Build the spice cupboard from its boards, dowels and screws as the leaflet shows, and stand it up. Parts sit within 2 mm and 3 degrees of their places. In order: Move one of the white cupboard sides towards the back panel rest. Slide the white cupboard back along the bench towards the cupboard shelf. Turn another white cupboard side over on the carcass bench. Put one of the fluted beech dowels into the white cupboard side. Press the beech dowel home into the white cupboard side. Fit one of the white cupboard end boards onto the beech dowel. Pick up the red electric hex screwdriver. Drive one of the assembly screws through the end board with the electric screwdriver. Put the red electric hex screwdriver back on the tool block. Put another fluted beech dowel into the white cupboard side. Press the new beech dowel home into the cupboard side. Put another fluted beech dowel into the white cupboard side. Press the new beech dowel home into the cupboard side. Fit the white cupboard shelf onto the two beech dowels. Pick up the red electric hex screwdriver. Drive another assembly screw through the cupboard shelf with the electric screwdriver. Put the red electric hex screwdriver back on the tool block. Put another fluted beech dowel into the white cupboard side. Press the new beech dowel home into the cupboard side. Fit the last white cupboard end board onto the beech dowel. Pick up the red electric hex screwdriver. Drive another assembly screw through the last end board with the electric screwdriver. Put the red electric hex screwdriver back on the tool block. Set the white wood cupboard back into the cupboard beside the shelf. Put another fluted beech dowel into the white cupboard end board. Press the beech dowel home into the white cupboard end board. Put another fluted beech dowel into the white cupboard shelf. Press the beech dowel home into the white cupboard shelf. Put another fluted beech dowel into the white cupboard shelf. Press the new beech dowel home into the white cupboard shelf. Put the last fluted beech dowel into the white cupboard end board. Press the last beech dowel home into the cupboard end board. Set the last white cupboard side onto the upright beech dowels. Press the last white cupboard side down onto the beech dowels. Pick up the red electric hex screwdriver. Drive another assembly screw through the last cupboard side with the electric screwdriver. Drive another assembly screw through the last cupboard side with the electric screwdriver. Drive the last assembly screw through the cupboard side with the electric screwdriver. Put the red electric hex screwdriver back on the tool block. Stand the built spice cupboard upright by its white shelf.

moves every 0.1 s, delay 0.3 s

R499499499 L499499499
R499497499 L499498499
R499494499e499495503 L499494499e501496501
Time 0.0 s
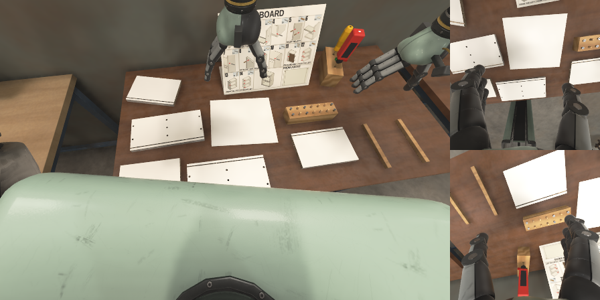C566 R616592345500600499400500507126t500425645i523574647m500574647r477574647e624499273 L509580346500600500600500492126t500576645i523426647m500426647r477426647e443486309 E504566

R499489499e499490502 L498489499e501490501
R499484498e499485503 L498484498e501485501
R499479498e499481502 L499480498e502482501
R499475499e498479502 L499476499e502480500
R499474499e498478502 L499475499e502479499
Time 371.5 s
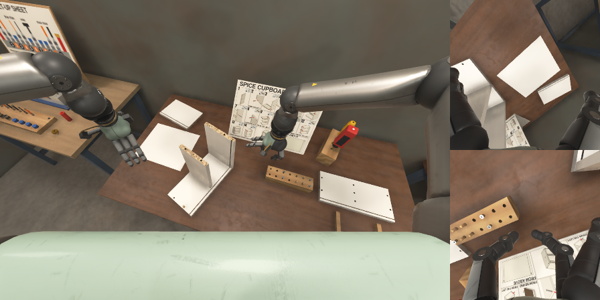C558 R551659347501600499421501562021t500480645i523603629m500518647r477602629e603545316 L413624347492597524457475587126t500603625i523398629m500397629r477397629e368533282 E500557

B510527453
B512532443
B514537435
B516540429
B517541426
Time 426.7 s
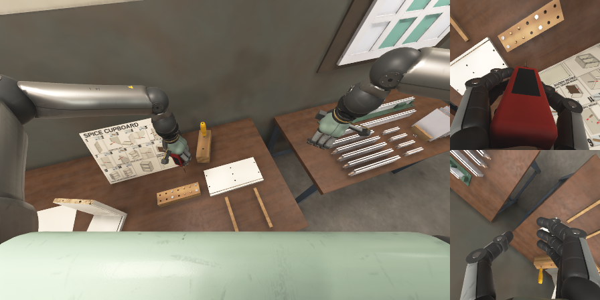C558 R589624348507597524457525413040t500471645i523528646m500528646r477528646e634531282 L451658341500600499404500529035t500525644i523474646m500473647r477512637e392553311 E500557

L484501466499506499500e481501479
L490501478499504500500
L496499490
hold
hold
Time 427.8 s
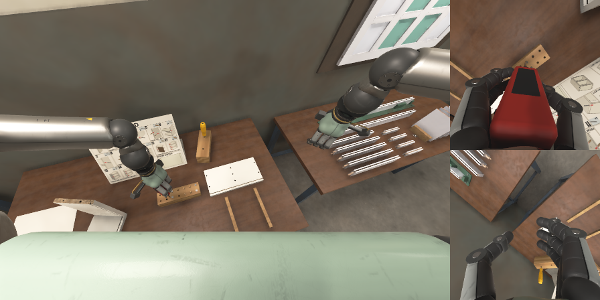C558 R589624348508597524457525413040t500471645i523528646m500528646r477528646e634531283 L438660314502600498412502547035t500525644i523474646m500473647r477512637e375554295 E500557

hold
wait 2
L500501501
L500503504500501500500
L501504505
L501504505
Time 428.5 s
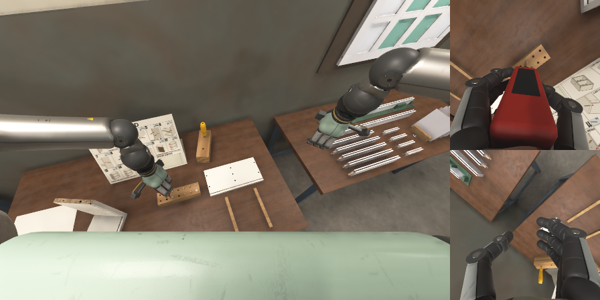C558 R589624348508597524457525413040t500471645i523528646m500528646r477528646e634531283 L438660314502600498412502547035t500526644i523474646m500473647r477512637e375554295 E500557

L501504502
L500504500
L500504499
L500503498
L500503498
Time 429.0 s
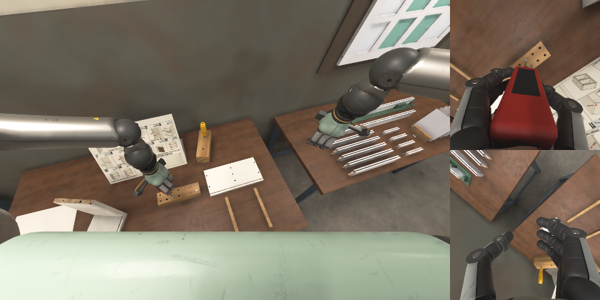C558 R589624348508597524457525413040t500471645i523528646m500528646r477528646e634531283 L439663316502600498412502548035t500526644i523474646m500473647r477512637e376555297 E500557

L499504499
L499505499
L499506499
hold
L500503499
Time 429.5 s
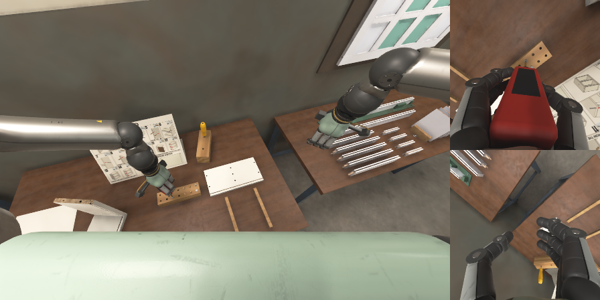C557 R589624348508597524457525413040t500471645i523528646m500528646r477528646e634531283 L439666316502600498412502548035t500526644i523474646m500473647r477512637e377557297 E500557

L499497498
L499491498
L500485499
L500483499
L500483499
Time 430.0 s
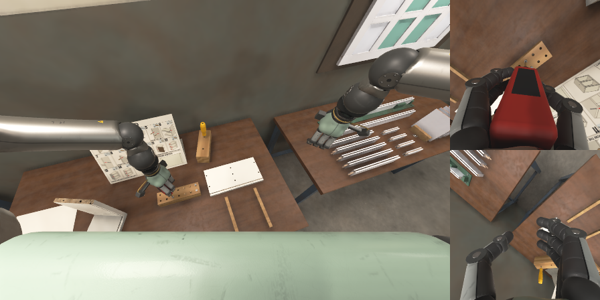C557 R589624348508597524457525413040t500471645i523528646m500528646r477528646e634531283 L438666316501600498412502548035t500526644i523474646m500473647r477512637e377557298 E500557

L500483499
L500481499
L500480500e499488500
L500482499e499489500
L500484499e499490498
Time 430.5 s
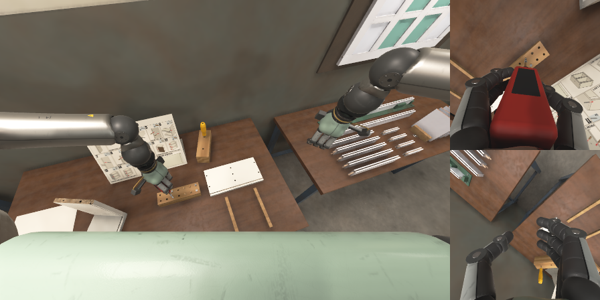C557 R589624348508597524457525413040t500471645i523528646m500528646r477528646e634531283 L438658316502600498412502548035t500526644i523474646m500473647r477512637e375553296 E500557

L500490499
L500496498500500500500
hold
hold
hold
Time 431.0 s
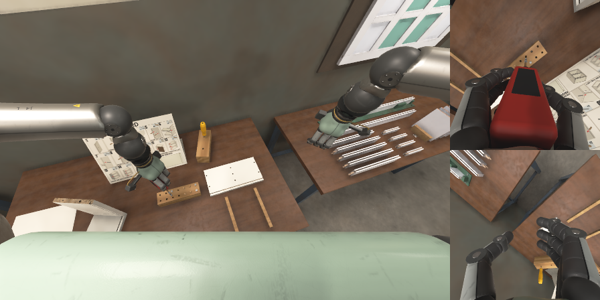C558 R589623348508597524457525413040t500471645i523528646m500528646r477528646e634531283 L438650316502600498412502548035t500526644i523474646m500473647r477512637e374548295 E500557

hold
L502491504
L504482509
L507472516
L509464520e511475510
L511457524e516464512
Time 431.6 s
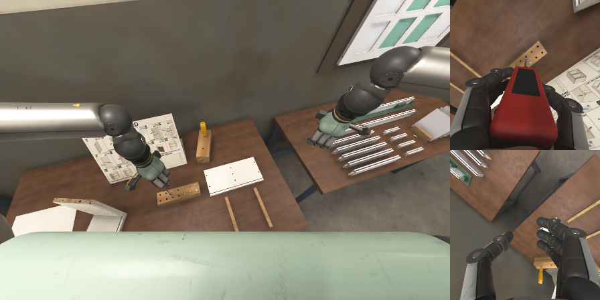C558 R589623348508597524457525413040t500471645i523528646m500528646r477528646e634531283 L439649317502600498412502548035t500526644i523474646m500473647r477512637e375547295 E500557

L512453527e519458511
L512452527t500464482m500530488e520456508
L512451527e522458506
L511452527e521465505
L511454526e523466503
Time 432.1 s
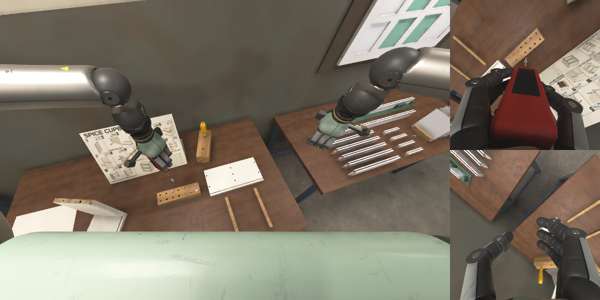C558 R589624348508597524457525413040t500471645i523528646m500528646r477528646e634531283 L444627330502600498412502548035t500526644i523474646m500473647r477512637e383528300 E500557

L510459523e522470502
L507466519e518479502
L505475513e513487503
L503484508e511488501
L501491503e508491500
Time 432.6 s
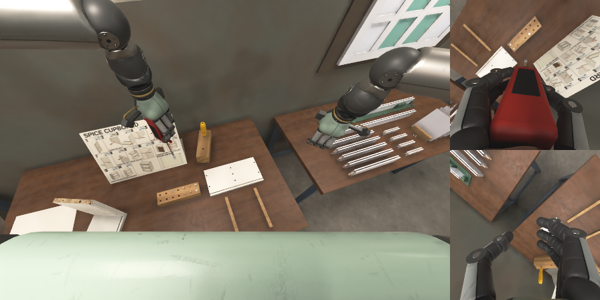C558 R589623348508597524457525413040t500471645i523528646m500528646r477528646e634531283 L450605343502600498412502548035t500526644i523474646m500473647r477512637e392513301 E500557

Le503497501
hold
hold
hold
hold
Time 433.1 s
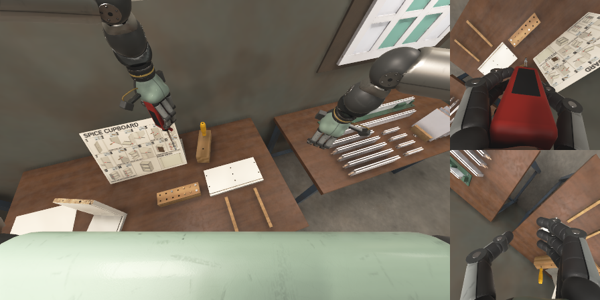C558 R589624348508597524457525413040t500471645i523528646m500528646r477528646e634531283 L452597348502600498412502548035t500526644i523474646m500473647r477512637e396507301 E500557

B499501500
B496505500
B493510500
B489515501
B484520502
B480525502
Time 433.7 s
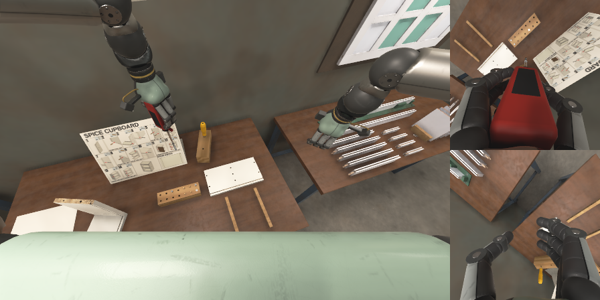C558 R589624348507597524457525413040t500471645i523528646m500528646r477528646e633531282 L451598347501600498412502548035t500526644i523474646m500473647r477512637e395508300 E500557

L497498497 B477529501
B474534501
B471538502
B468541503
B465545503
